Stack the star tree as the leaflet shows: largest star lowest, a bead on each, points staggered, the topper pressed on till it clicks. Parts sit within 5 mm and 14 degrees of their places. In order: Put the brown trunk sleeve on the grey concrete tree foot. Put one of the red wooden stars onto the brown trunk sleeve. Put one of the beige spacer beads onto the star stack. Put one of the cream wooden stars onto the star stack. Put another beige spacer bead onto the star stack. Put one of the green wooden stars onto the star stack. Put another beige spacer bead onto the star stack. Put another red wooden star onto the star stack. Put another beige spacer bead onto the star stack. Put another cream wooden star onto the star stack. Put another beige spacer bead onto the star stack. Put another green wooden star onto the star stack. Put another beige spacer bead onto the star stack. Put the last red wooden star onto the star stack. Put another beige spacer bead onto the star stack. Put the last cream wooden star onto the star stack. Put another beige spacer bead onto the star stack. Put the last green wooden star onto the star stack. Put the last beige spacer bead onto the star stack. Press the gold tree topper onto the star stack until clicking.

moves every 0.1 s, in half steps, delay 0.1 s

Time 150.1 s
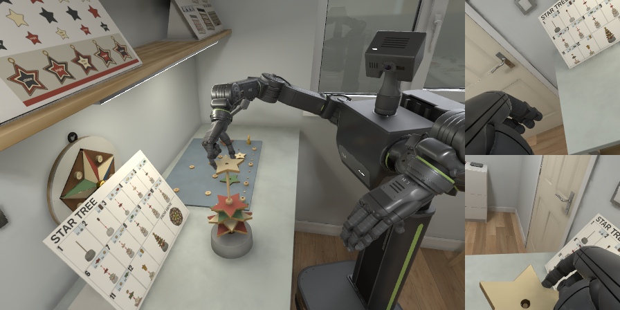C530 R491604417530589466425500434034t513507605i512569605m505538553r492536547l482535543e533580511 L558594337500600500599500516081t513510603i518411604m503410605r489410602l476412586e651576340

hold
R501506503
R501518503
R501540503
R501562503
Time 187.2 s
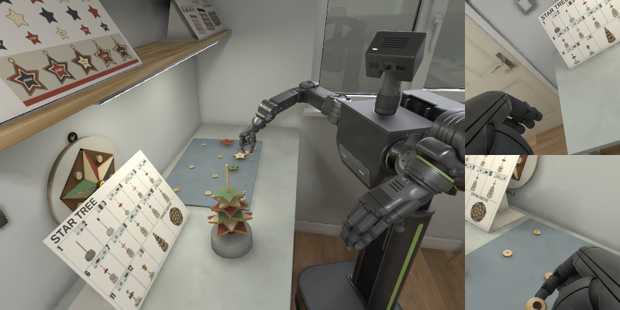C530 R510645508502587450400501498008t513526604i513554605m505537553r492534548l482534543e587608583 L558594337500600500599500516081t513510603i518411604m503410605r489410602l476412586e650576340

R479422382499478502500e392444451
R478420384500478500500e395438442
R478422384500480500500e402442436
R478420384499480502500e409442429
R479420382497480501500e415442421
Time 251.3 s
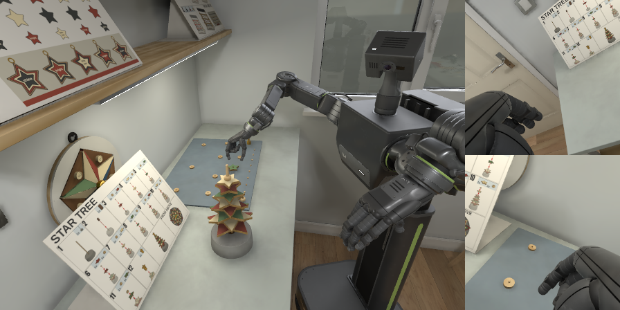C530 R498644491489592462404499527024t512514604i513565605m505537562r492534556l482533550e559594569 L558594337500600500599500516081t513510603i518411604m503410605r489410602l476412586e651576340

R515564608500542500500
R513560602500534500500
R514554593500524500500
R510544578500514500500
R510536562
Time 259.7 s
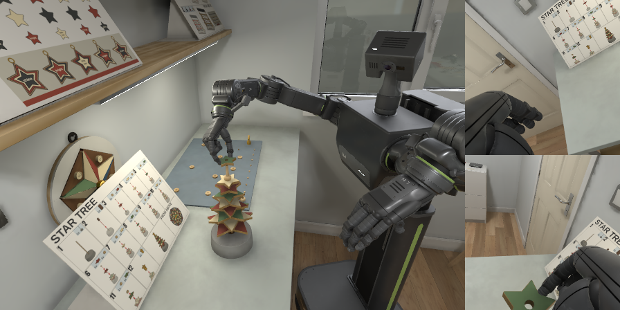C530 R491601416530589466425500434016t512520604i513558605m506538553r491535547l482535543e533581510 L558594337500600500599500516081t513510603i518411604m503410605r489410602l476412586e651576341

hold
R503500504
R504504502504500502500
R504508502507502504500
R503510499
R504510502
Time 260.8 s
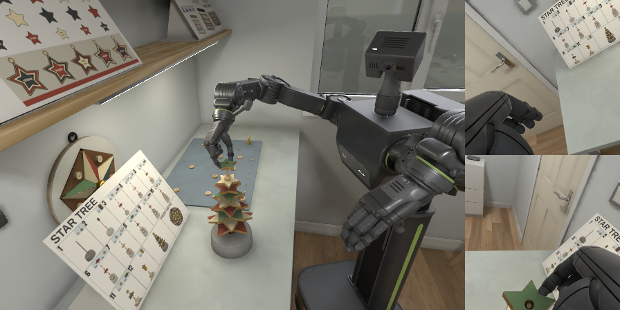C530 R491604416527591469424500435016t512520604i513558605m506538553r491535547l482535543e533581510 L558594337500600500599500516081t513510603i518411604m503410605r489410602l476412586e651576341

hold
hold
R503498504
R503502504
R503510504
R504520502
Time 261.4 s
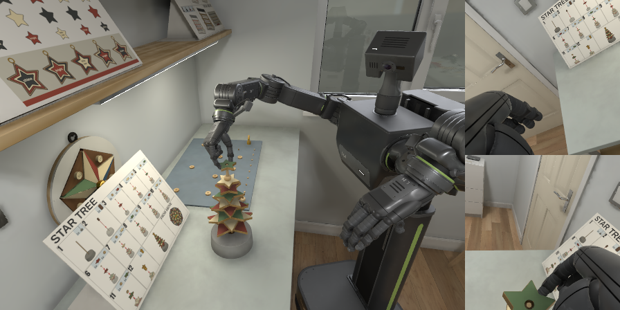C530 R491604416527591469424500435016t512520604i513558605m506538553r491535547l482535543e533580510 L558594337500600500599500516081t513510603i518411604m503410605r489410602l476412586e651576341

R504530502
R503532504
R501530503
R503520504
hold
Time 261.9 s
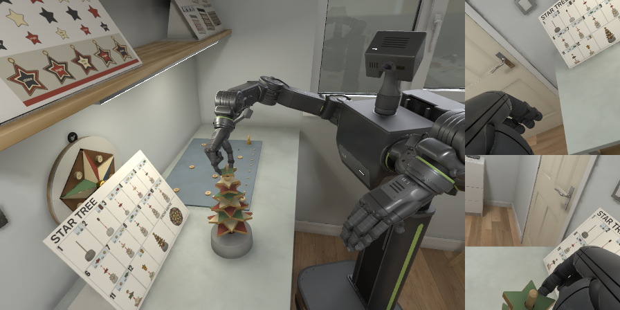C530 R491611416527591469424500435016t512520604i513558605m506538553r491535547l482535543e532583511 L557594337500600500599500516081t513510603i518411604m503410605r489410602l476412586e651576341

R504504502
hold
hold
hold
R501498503t501512497i501488497r500501500
Rt500504499i500496499
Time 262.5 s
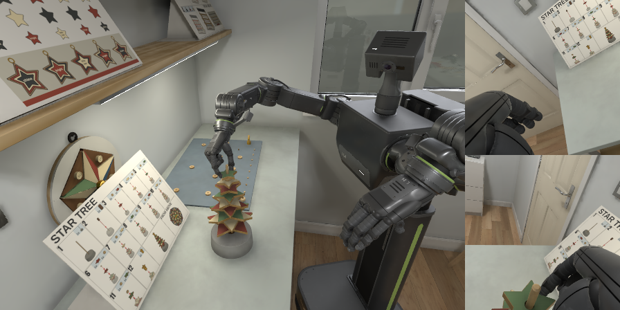C530 R491612416527591469424500435016t512520604i513558605m506538553r491535547l482535543e532584512 L558594337500600500599500516081t513510603i518411604m503410605r489410602l476412586e651576341

Rt500499500i500501500r500499500
R503496504t500499500r500499500
R503482504t500498500i500502500
R502468508t500498500i500502500
R499464520t500496500i500505500m500500501r500500501l500500501
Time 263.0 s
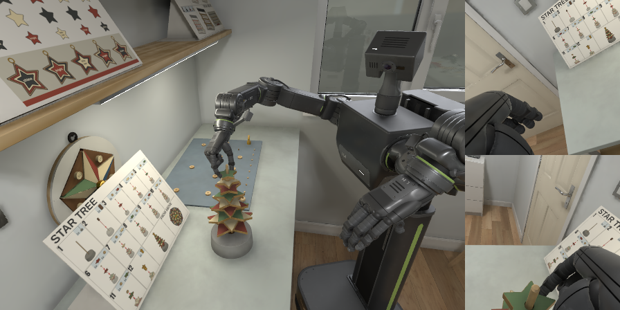C530 R491611416527591469424500435019t512517604i512560605m506538553r491535547l482535543e532583511 L558594337500600500599500516081t513510603i518411604m503410605r489410602l476412586e651576341

R497472535m500499505l500499501
R494484554m500498506r500499505l500499503
R494498567498502499500m500499506r500499504l501498505
R501520578498506499500m500500504
R511542581498512499500m500501503r500500502l500500503e514512584
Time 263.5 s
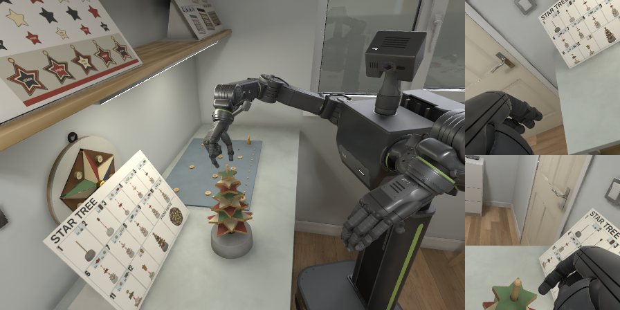C530 R490607425527591468424500435024t512514604i512565605m506536560r492534552l482533547e533583521 L558594337500600500599500516081t513510603i518411604m503410605r489410602l476412586e651576341

R523568585496522498500l500500501e522512598
R532590585497530496500r500500502l500500502
R542604583496536495500r500500502
R546612579495538497500
R550614577493538496500r500500501
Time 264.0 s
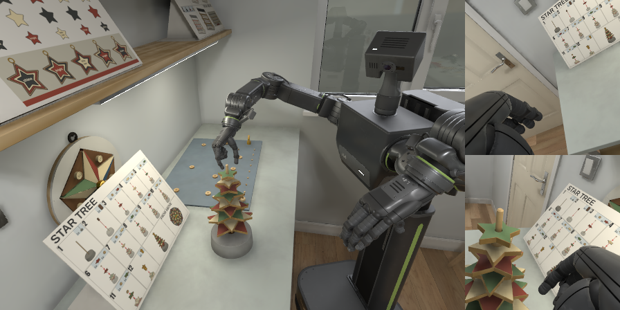C530 R494621441522590462414499449025t512514604i512565605m506537562r492534554l482533550e537585538 L558594337500600500599500516081t513510603i518411604m503410605r489410602l476412586e651576341

R551614575493536496500
R551614575493536496500
R549612574495536497500
R545604569495532497500
R539592562496526498500
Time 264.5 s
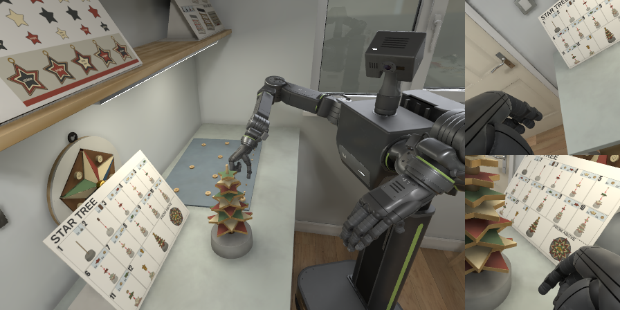C530 R504646456512588453403499475025t512514604i512565605m506537562r492534555l482533550e544595554 L558594337500600500599500516081t513510603i518411604m503410605r489410602l476412586e651576340

R533578549
R527562539498508499500
R516538525
R509518514
hold
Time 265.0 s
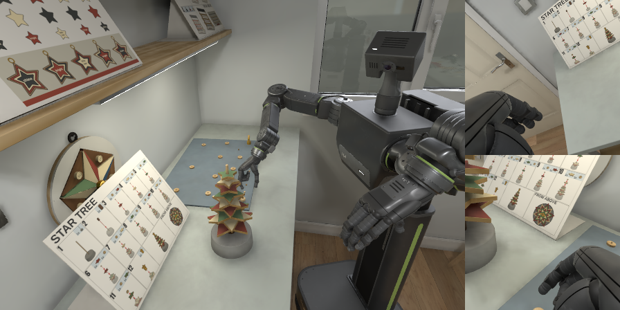C530 R510662466507586450401500487025t512514604i512565605m506537562r492534555l482533550e550606562 L558594337500600500599500516081t513510603i518411604m503410605r489410602l476412586e651576340

hold
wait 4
R501500498
hold
hold
hold
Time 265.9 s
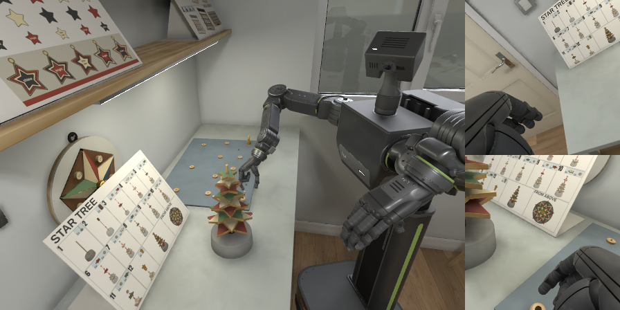C530 R510662466507586450401500487025t512514604i512565605m506537562r492534555l482533550e550606562 L558594337500600500599500516081t513510603i518411604m503410605r489410602l476412586e651576340

hold
R488512501t500502500i500498500e492500494
R475526500t501507499i501493499r500500499l500500499e485504485
R467542498t500502500i500498500r500500501l501500500
R465552497t501507499i501493499r500500499l500500499
R476552498502500501500t500499500i500501500r500500501l500500501
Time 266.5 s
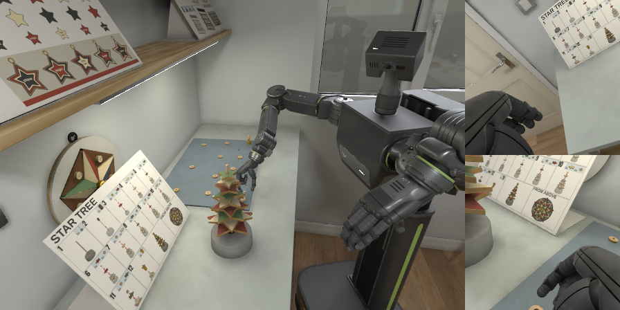C530 R506667466507586450401500486019t513517604i513561605m506537562r492534555l482533550e548608560 L558594337500600500599500516081t513510603i518411604m503410605r489410602l476412586e651576340

R488546501
R497528501
hold
R502504501
hold
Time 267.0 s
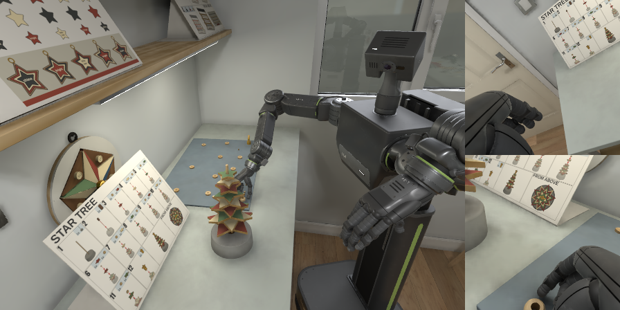C530 R503675466507587451401500486020t513517604i513562605m506537562r492534556l482533551e546611558 L558594337500600500599500516081t513510603i518411604m503410605r489410602l476412586e651576340

hold
hold
Rt500504500i500496500
hold
Ri500496500
R501498503t500503500i500496500
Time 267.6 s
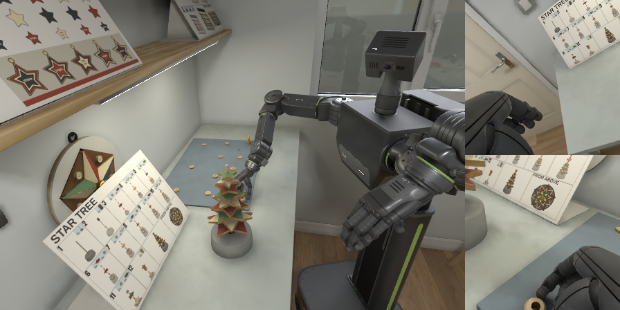C530 R503675466507587451401500486015t513520604i513558605m506537562r492534556l482533551e546612558 L558594337500600500599500516081t513510603i518411604m503410605r489410602l476412586e651576340

hold
Rt500503500i500496500
R502498501t500503500i500496500
Ri500496500
Rt500501500i500498500l500500499
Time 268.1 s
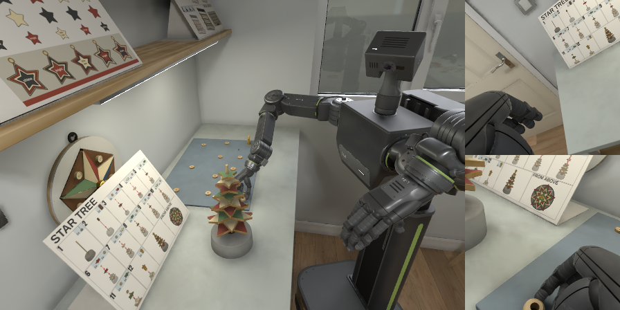C530 R503675466507587451401500486010t513523604i513554605m506537562r492534556l482533551e546611558 L558594337500600500599500516081t513510603i518411604m503410605r489410602l476412586e651576340

Rt501506499i501495498m500500499r500500498
Rt501510497i502490496m500500497l501500498
Rt501511497r500500497l501500498
Rt501512497i501490497m500500497
Rm500500497r500500498l501500498
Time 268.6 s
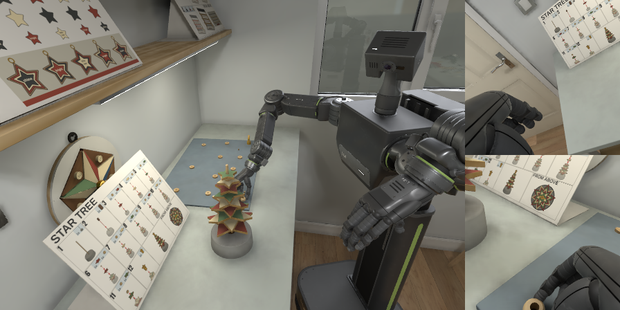C530 R503675466507587451401500486008t513524604i514552605m506537559r492534553l482533548e546611558 L558594337500600500599500516081t513510603i518411604m503410605r489410602l476412586e651576340

R502492501r500500498
R502480501t500510497m500500497r500500498l500500498
R502460501
R501440498i502489497m500500498r500500498l500500498
R499418493500498500500t501510497m500500498r500500498
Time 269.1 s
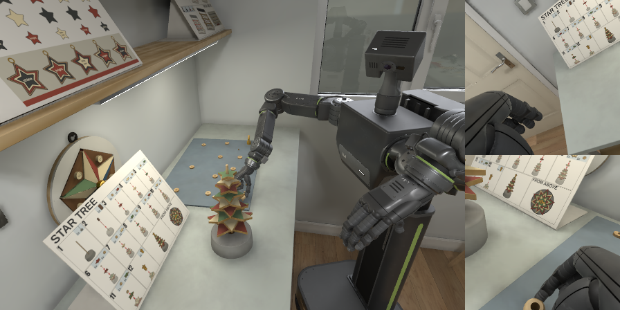C530 R503669466507587451401500486008t513525604i513553605m506537555r492533550l482533545e547609559 L557594337500600500599500516081t513510603i518411604m503410605r489410602l476412586e651576340

R496400482500494500500e497438494
R493388467500490500500e490428481
R491382452500484500500m500501499r500501499l500501499e485424469
R488382442500482500500e480430457
R487380436500482500500e480430453
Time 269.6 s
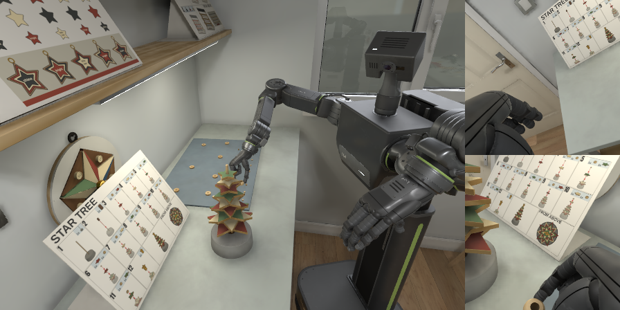C530 R501647458511587452402500479008t513525604i513553605m506538553r492534548l482534544e545595555 L558594337500600500599500516081t513510603i518411604m503410605r489410602l476412586e651576340

R487380434498482499500e482434449
R488380433498480499500r500501499l500501499
R488380433497480501500
R488380433499480502500
R487380434499482502500
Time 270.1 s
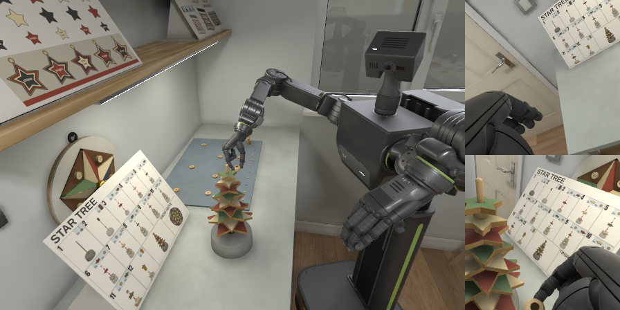C530 R499624445517587453406500467009t513525604i513553605m506538553r492535547l482535543e542584545 L558594337500600500599500516081t513510603i518411604m503410605r489410602l476412586e651576340

R486382433500482500500r499501499
R487386432498482499500
R488392430497482501500
R488406433497484501500
R489424435
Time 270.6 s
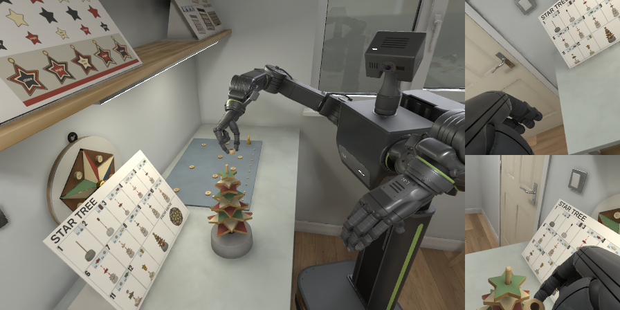C530 R495600430523587456411501454009t513525604i513553605m506538553r491536547l482535543e538577530 L558594337500600500599500516081t513510603i518411604m503410605r489410602l476412586e651576340

R489450440499494502500e495480425
R490474442
R491502452
R494526465
R496538478
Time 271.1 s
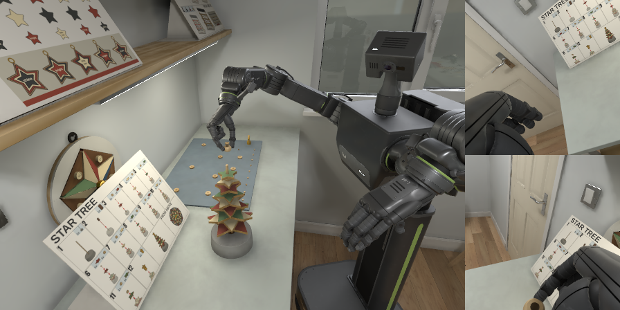C530 R493593417525587457413500450009t513525604i513553605m506538553r491536547l482535543e536574513 L558594337500600500599500516081t513510603i518411604m503410605r489410602l476412586e651576340

R498542490
R501534498
hold
hold
hold
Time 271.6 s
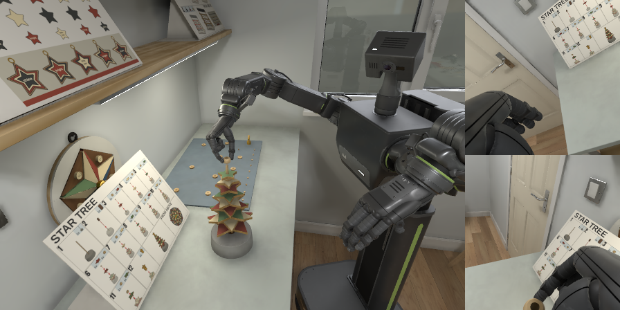C530 R492600415524587457413500451009t513525604i513553605m506538553r491536547l482535543e535576513 L558594337500600500599500516081t513510603i518411604m503410605r489410602l476412586e651576340

R503500504
hold
Rt502511497
R503502504
R501508503
R501512503
R501512503
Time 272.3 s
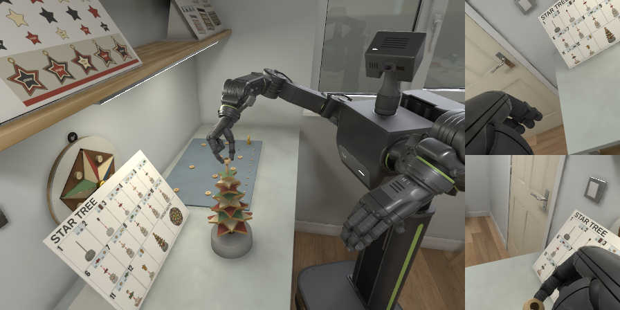C530 R492600415524587457413500451009t513525604i513553605m506538553r491536547l482535543e535577513 L558594337500600500599500516081t513510603i518411604m503410605r489410602l476412586e651576340

R503512504
R503514504
R503520504
R504526502
R502528501
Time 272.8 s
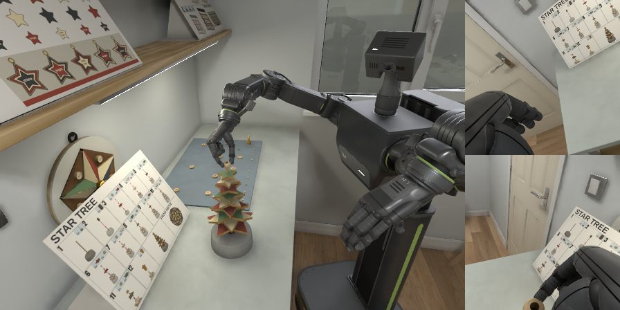C530 R492604415524587457413500451009t513525604i513553605m506538553r491536547l482535543e534578514 L558594337500600500599500516081t513510603i518411604m503410605r489410602l476412586e651576340

R501526503
R503518504
hold
hold
hold
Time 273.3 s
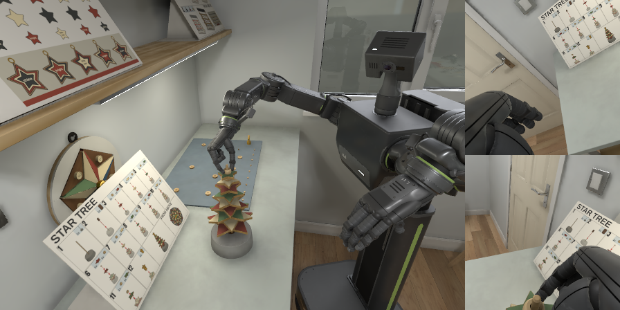C530 R492609415524587457413500451009t513525604i513553605m506538553r491536547l482535543e533580515 L557594337500600500599500516081t513510603i518411604m503410605r489410602l476412586e651576340

hold
hold
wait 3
Rt501505499i501495499
Rt500501500i500499500
Rt500499500i500501500
